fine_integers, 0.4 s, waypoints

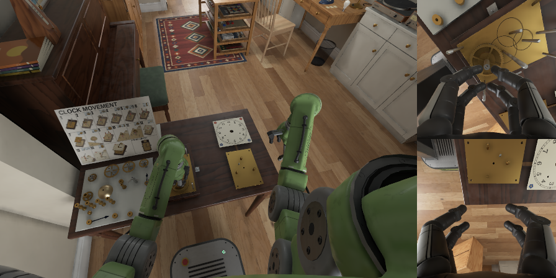R 432 -399 208, 0 0 -100, 100 0 0, 69, tips 18 -43 147, 18 42 147, -18 42 147, -18 -42 146. L 430 36 113, 0 0 -100, 87 -49 0, 13, tips 18 15 147, 18 -14 147, -18 -8 146, -18 9 146. Base. Camera 103 -17 866, 55 -12 -82, -21 -98 0
43204,-39868,20759,-22183,-22212,10,6915,1842,-4287,14673,1842,4229,14660,-1842,4227,14660,-1842,-4243,14644,42987,3582,11319,27102,15790,-16,1305,1829,1474,14683,1842,-1431,14665,-1842,-783,14605,-1842,917,14597,0,0,0

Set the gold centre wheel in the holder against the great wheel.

43191,-39895,20761,-22183,-22212,12,6982,1842,-4276,14641,1842,4257,14653,-1842,4255,14654,-1842,-4279,14645,43299,4311,16375,27001,16041,-68,2403,1829,1991,14685,1842,-2049,14664,-1842,-1938,14606,-1842,1897,14647,13,-17,-3
